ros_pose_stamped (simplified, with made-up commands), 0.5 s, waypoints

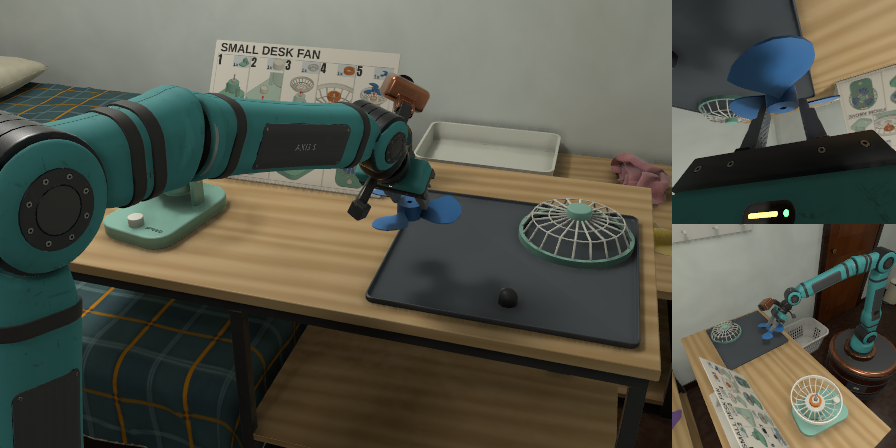R 836 -79 926, 66 0 -75, 0 100 0, 40. Base. Camera -206 -525 1506, 76 43 -49, 48 -88 -2
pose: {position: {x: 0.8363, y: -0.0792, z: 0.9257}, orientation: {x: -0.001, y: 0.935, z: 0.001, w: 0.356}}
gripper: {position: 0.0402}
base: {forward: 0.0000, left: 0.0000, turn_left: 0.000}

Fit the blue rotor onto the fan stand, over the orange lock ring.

pose: {position: {x: 0.8373, y: 0.0981, z: 1.0194}, orientation: {x: 0.020, y: 0.934, z: -0.008, w: 0.358}}
gripper: {position: 0.0302}
base: {forward: 0.0002, left: 0.0001, turn_left: 0.000}
